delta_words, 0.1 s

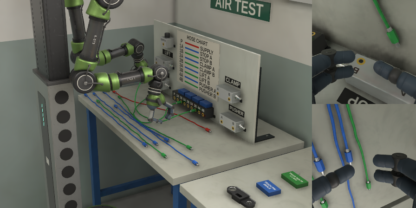R 33 837 2000, 38 92 8, 80 -37 47, 24, tips 0 -21 129, 12 20 131, -12 20 131. L -34 835 2590, 51 84 -16, -39 40 83, 24, tips 0 21 129, 12 -20 131, -12 -20 131. Base. Camera 1776, 0 35 94, 100 1 0

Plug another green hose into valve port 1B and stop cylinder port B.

R right 10 down 11 near 19 tipnear 1 cw 2 tipleft 1 close 1t500500500i500500500m500501500 L left 2 up 2 away 1 tipaway 2 ccw 2 open 1t500499500i500500500m500500501 B500500500
